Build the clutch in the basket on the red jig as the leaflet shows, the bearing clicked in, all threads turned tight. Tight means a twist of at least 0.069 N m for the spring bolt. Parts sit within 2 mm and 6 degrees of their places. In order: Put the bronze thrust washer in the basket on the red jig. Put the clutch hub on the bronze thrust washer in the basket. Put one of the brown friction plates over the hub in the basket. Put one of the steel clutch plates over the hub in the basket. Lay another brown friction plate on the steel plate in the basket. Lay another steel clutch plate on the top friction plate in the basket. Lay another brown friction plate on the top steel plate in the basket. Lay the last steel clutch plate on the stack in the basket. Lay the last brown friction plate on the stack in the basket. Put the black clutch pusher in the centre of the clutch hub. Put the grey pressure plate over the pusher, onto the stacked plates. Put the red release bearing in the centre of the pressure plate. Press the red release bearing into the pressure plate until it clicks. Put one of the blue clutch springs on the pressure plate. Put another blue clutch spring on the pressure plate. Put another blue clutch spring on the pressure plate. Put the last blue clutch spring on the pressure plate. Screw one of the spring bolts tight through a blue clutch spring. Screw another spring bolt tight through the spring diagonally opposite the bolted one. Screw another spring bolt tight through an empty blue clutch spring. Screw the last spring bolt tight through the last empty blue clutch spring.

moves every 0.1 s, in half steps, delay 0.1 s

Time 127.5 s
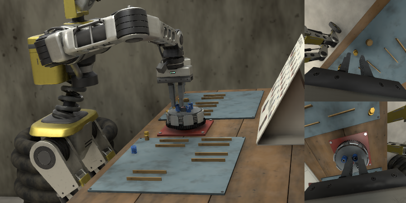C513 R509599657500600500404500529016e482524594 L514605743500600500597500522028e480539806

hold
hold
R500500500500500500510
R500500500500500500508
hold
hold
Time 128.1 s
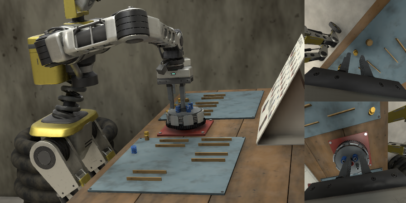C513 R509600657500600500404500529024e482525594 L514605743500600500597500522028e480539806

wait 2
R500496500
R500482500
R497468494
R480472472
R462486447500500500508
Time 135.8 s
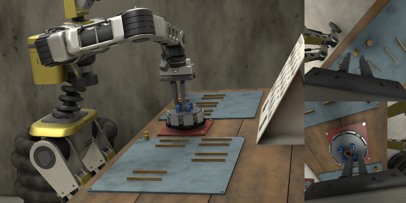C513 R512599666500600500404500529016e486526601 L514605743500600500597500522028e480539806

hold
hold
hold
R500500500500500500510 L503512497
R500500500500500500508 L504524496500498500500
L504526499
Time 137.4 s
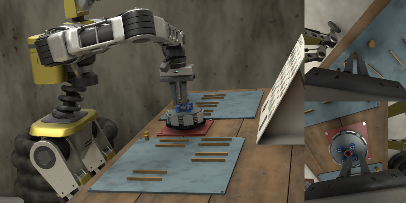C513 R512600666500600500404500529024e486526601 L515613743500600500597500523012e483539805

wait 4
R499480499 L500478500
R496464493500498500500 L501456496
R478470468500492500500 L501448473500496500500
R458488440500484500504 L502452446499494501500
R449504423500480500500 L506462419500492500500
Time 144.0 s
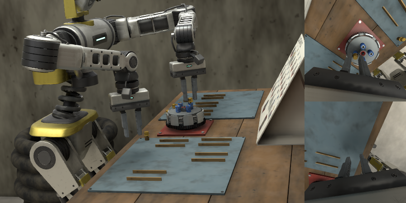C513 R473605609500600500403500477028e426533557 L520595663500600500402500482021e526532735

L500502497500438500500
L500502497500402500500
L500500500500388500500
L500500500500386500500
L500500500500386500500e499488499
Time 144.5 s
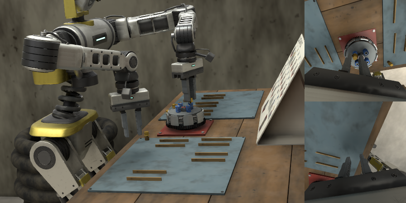C513 R473605609500600500403500477028e426533557 L520596663500600500449500414021e526532734

L500500500500386500500
L500500500499386499500
L500500500500386500500
L500500500500384500500
L500500500500384500500
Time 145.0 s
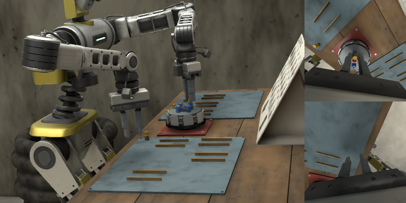C513 R473606609500600500403500477028e426533557 L520596663500600500554500416021e526530734

L500500500500386500500e499488499
L500500500500386500500
L500500500500386500500
L499500501500386500500
L500500500500386500500
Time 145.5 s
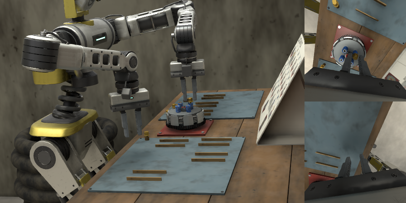C513 R473606609500600500403500477028e426533557 L520596663500600500600500508021e526527734

L500500500500386500500e497486497
L500500500500386500500
L500500500500386500500
L500500500500386500500
L500500500500386500500
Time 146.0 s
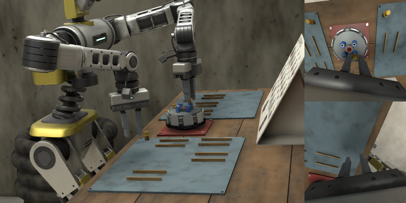C513 R473605609500600500403500477028e426533557 L520596663500600500539500592021e525525733

L499500499500386500500
L500500500500386500500e496480496
L500500500500386500500
L500498500500404500500
L500500500500448500500
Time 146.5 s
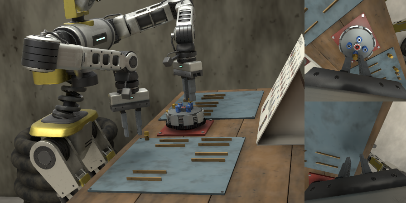C513 R473606609500600500403500477028e426533557 L520596663500600500440500580021e524521732

L500500500500484500493
hold
L500500500500502500495
hold
L500500500500500500495
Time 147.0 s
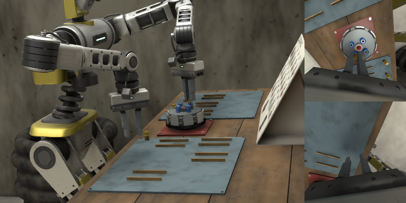C513 R473606609500600500403500477028e426533557 L520596663500600500435500576012e524520732

hold
L500500500500518500500
L500500500500562500500
L500500500500600500500
L500500500500612500500
L500500500500614500500
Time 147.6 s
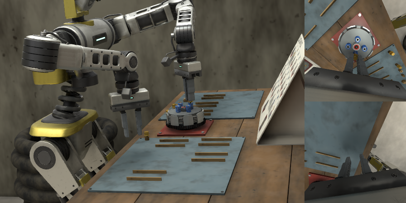C513 R473606609500600500403500477028e426533557 L520596663500600500483500599012e525523733

L500500500500614500500
L500500500500614500500
L501500499500614500500
L501500499500614500500e501506501
L501500499500614500500
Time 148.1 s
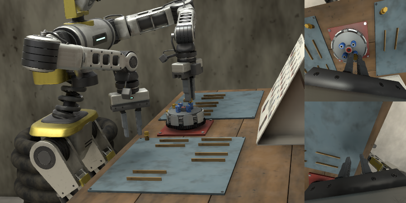C513 R473605609500600500403500477028e426533557 L520596663500600500579500561012e525527734

L499500499499616499500
L499500499499616499500
L499500499500614500500
L499500499500614500500e500502500
L499500499499614501500
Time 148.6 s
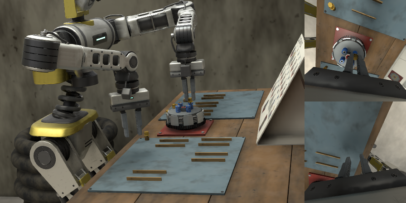C513 R473606609500600500403500477028e426533557 L520596663500600500591500458012e526529734

L499500499500614500500
L499500499500614500500
L499500499500616500500
L499500499499616501500
L499500499500614500500
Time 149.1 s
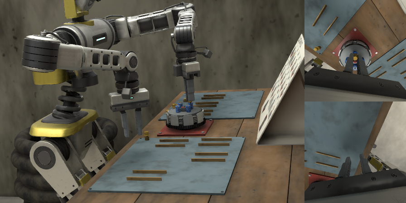C513 R473605609500600500403500477028e426533557 L520596663500600500504500400012e526531734

L499500499500614500500e500500500
L500500500500614500500
L500500500500614500500
L500500500500614500500
L500500500500596500500
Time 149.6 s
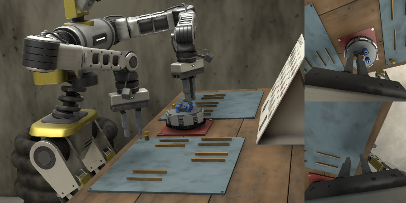C513 R473606609500600500403500477028e426533557 L520596663500600500413500450012e526532734

L500500500500552500500
hold
L500500500500502500500
hold
hold
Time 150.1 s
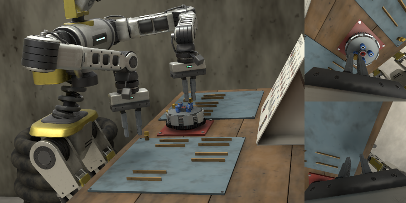C513 R473605609500600500403500477028e426533557 L520596663500600500402500482012e526533734

L500500500500500500510
L500500500500500500509
hold
hold
L500500500500482500500
L500500500500436500500
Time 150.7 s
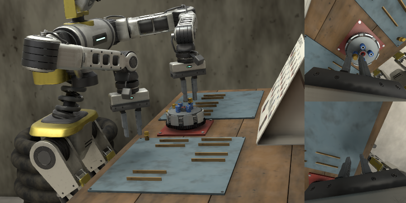C513 R473606609500600500403500477028e426533557 L520596663500600500402500480021e526533734

L500500500500400500500e499488499
L500500500500388500500
L500500500500386500500
L500500500500386500500
L500500500500386500500
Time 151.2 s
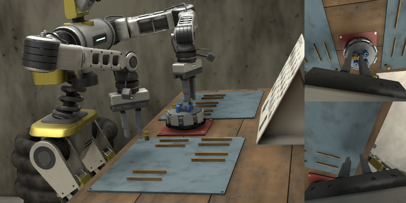C513 R473606609500600500403500477028e426533557 L520596663500600500459500409021e526531734

L500500500500386500500
L500500500500386500500
L500500500500386500500e499486499
L500500500500386500500
L500500500500386500500
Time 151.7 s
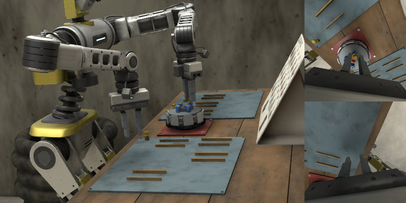C513 R473605609500600500403500477028e426533557 L520596663500600500562500422021e526529734

L500500500499386499500
L500500500500386500500
L500500500500384500500
L500500500500384500500
L499500501500386500500e497484497
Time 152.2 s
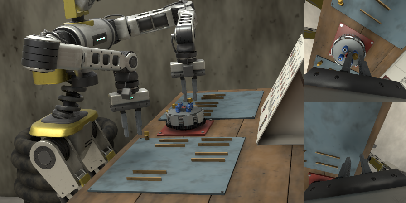C513 R473606609500600500403500477028e426533557 L520596663500600500598500519021e526528734

L499500501500386500500
L500498500500386500500
L500500500500386500500
L500500500500386500500
L499500499500386500500
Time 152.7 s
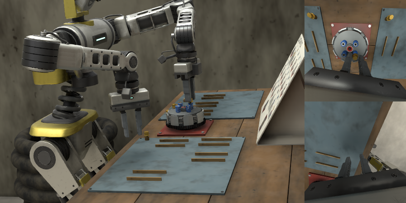C513 R473605609500600500403500477028e426533557 L520596663500600500528500596021e525524733

L500500500500386500500
L500500500500386500500e496482496
L500500500500404500500
L500500500500448500500
L501500501500486500493
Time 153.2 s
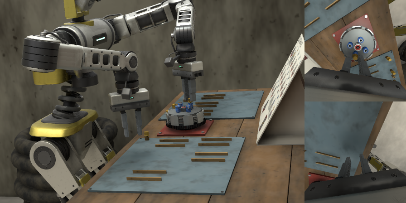C513 R473606609500600500403500477028e426533557 L520596663500600500437500578021e524521732

hold
L500500500500500500494
hold
hold
hold
L499500499500518500495
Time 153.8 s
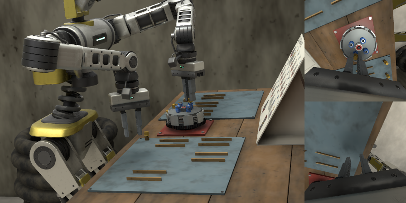C513 R473605609500600500403500477028e426533557 L520596663500600500435500576012e524521732

L499500499500564500500
L500500500500600500500
L500500500500612500500
L500500500500614500500
L500500500500614500500
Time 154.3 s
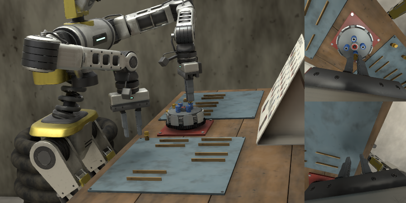C513 R473606609500600500403500477028e426533557 L520596663500600500505500600012e525525733

L500500500500614500500e501506501
L500500500500614500500
L500500500500614500500
L500500500500614500500
L500500500500614500500
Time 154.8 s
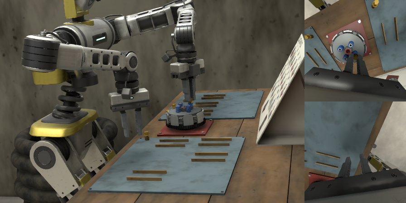C513 R473606609500600500403500477028e426533557 L520596663500600500591500542012e526527734

L500500500500614500500
L500500500500614500500
L500500500500616500500e500502500
L500500500500616500500
L500500500500614500500
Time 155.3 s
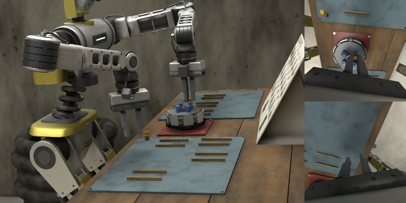C513 R473606609500600500403500477028e426533557 L520596663500600500579500439012e526529734

L500500500500614500500
L500500500500614500500
L500500500500614500500
L500500500500614500500e500500500
L500500500500614500500
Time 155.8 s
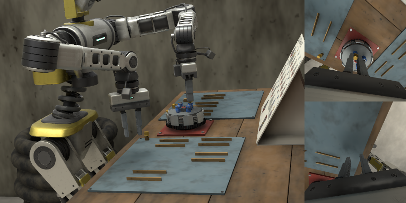C513 R473605609500600500403500477028e426533557 L520596663500600500482500402012e526531734

L501500499500614500500
L501500499500614500500
L500500500500614500500
L500500500500598500500
L499500499500552500500
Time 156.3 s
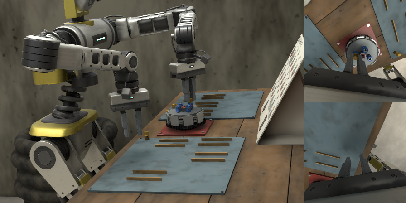C513 R473606609500600500403500477028e426533557 L520596663500600500405500468012e526533735

L499500499500514500500
L499500499500502500500
hold
L500500500500500500510
L500500500500500500509
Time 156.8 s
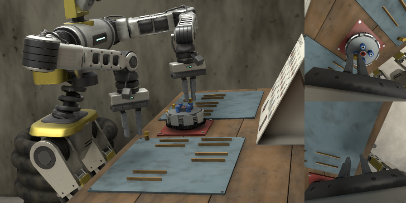C513 R473606609500600500403500477028e426533557 L520596663500600500402500482012e526533734

hold
L500500500
L500500500500482500500
L500500500500438500500e499490499
L500500500500400500500
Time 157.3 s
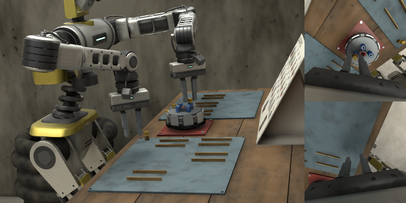C513 R473606609500600500403500477028e426533557 L520596663500600500408500462021e526532734

L500500500500388500500
L500500500500386500500
L500500500500386500500
L500500500500386500500
L500500500500386500500
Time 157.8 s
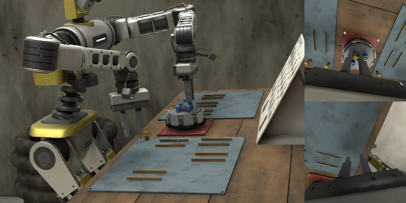C513 R473605609500600500403500477028e426534557 L520596663500600500491500400021e526531734

L500500500500384500500e499486499
L500500500500384500500
L500500500500386500500
L500500500500386500500
L500498500499386499500
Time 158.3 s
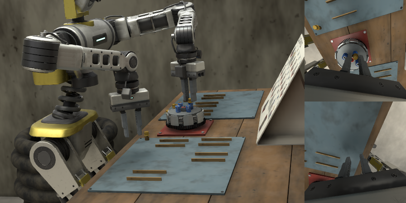C513 R473606609500600500403500477028e426533557 L520596663500600500584501446021e526529734

L500500500499386499500
L500500500500386500500
L500500500500386500500e499488496
L500500500500386500500
L500500500500386500500
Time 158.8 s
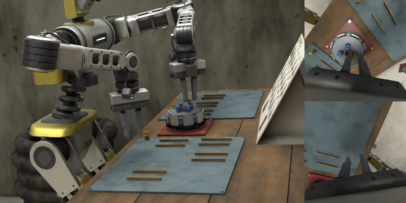C513 R473605609500600500403500477028e426533557 L520596663500600500587500550021e526527734

L500500500500386500500
L500500500500386500500e497486497
L500500500500386500500
L500500500500386500500
L500500500500386500500
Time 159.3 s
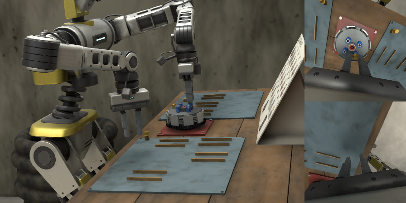C513 R473606609500600500403500477028e426533557 L520596663500600500496500600021e525524733

L500500500500386500500
L500500500500404500500
L500500500500448500500
L500500500500484500493
hold
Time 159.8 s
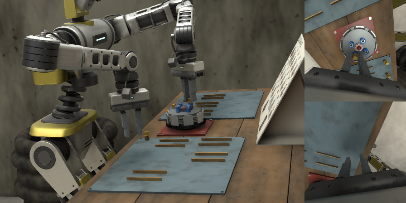C513 R473605609500600500403500477028e426533557 L520596663500600500435500576014e525522732

L500500500500500500494
hold
hold
hold
L500500500500520500495
L500500500500564500500e500500500
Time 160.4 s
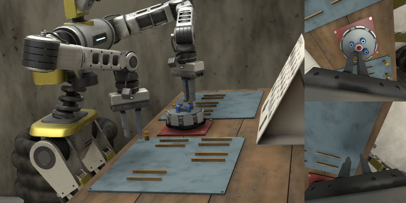C513 R473606609500600500403500477028e426533557 L520596663500600500439500580012e525523733

L500500500500600500500
L500500500500612500500
L500500500500614500500
L500500500500614500500
L500500500500614500500
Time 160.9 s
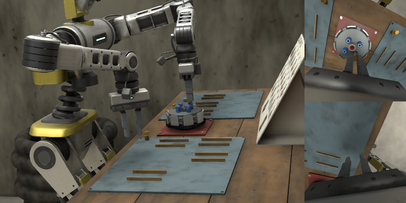C513 R473605609500600500403500477028e426533557 L520596663500600500537500593012e525525733

L500500500500614500500
L500500500500614500500
L500500500500614500500e500502497
L500500500500614500500
L499500499500614500500
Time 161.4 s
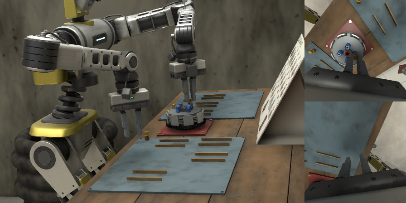C513 R473606609500600500403500477028e426533557 L520596663500600500599500511012e526528734

L499500499500614500500
L499500499500616500500
L499500499500616500500
L499500499500614500500
L500500500500614500500e500500500
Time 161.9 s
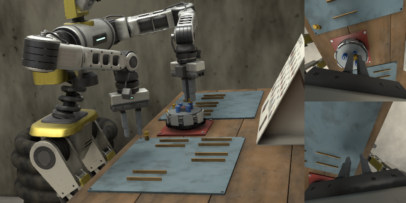C513 R473605609500600500403500477028e426533557 L520596663500600500555500417012e526530734

L500500500500614500500
L499500499500614500500
L499500499500614500500
L500500500500614500500
L500500500500614500500
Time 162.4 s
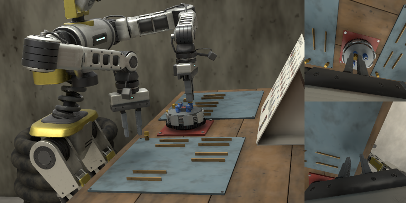C513 R473606609500600500403500477028e426533557 L520596663500600500452500412012e526532734

L500500500500614500500
L500500500500616500500
L500500500500598500500e500500500
L500500500500552500500
hold
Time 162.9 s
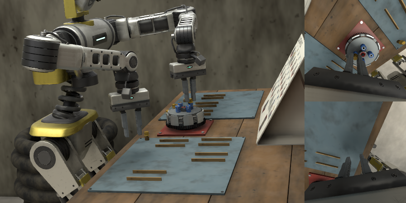C513 R473605609500600500403500477028e426533557 L520596663500600500402500482012e526533734

hold
L500500500500500500510
L500500500500500500509
L500500500500496500500
L500500500500460500500
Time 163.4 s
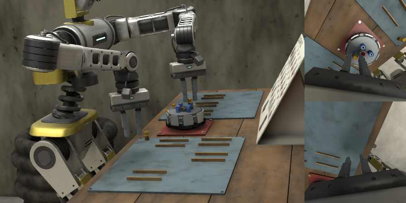C513 R473606609500600500403500477028e426533557 L520596663500600500402500481021e526533734

L500500500500414500500
L500500500500392500500
L500500500500388500500e499488499
L500500500500386500500
L500500500500384500500
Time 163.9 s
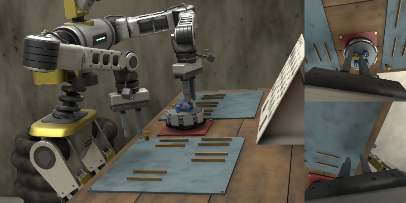C513 R473606609500600500403500477028e426533557 L520596663500600500459500409021e526531734

L500500500500386500500
L500500500500386500500
L500500500500386500500
L500500500500386500500
L500500500500386500500e499488499
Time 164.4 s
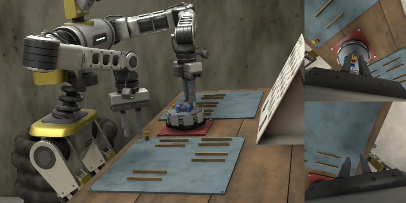C513 R473605609500600500403500477028e426533557 L520596663500600500562500422021e526530734

L500500500500386500500
L500500500500386500500
L500500500500386500500
L500500500500386500500
L500500500501386499500
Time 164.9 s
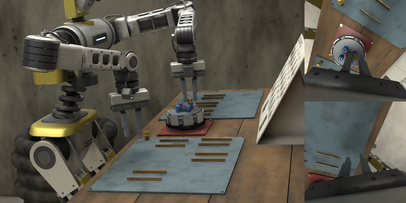C513 R473606609500600500403500477028e426533557 L520596663500600500598501519021e526528734

L500500500501384499500e497482497
L500500500500384500500
L499498499500386500500
L500500500500386500500
L500500500500386500500
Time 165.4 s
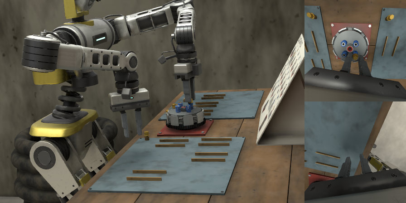C513 R473606609500600500403500477028e426533557 L520596663500600500528500596021e525525733

L500500500500386500500
L500500500500386500500
L500500500500390500500e497486497
L500500500500426500500
L500500500500470500493
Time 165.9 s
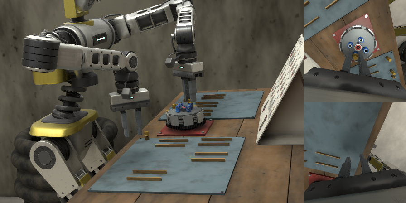C513 R473605609500600500403500477028e426533557 L520596663500600500437500578021e525522732

hold
L500500500500500500495
hold
L500500500500504500500
L500500500500540500500
